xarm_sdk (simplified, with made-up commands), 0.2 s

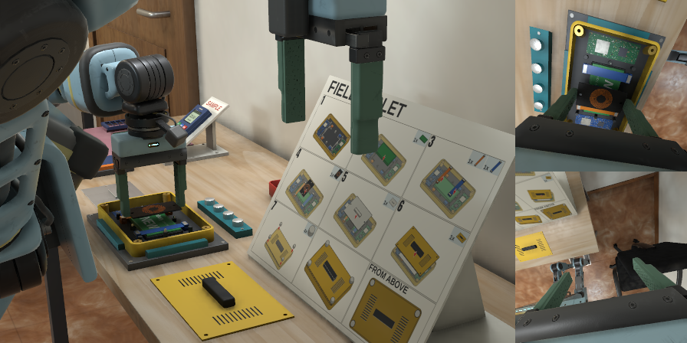R 364 -404 1102, -1 -1 -100, 0 -100 1, 110. L 409 251 815, 0 1 -100, -100 0 0, 83. Base. Camera 21 -1011 1283, 40 87 -31, 90 -43 -3
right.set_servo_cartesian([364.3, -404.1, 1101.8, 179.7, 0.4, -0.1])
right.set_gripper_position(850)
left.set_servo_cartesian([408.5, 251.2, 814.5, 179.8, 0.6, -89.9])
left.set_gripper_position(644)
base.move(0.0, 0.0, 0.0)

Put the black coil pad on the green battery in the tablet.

right.set_servo_cartesian([364.5, -403.9, 1101.6, 179.7, 0.5, -0.1])
left.set_servo_cartesian([407.2, 249.6, 810.8, 179.6, 0.4, -89.9])
left.set_gripper_position(569)
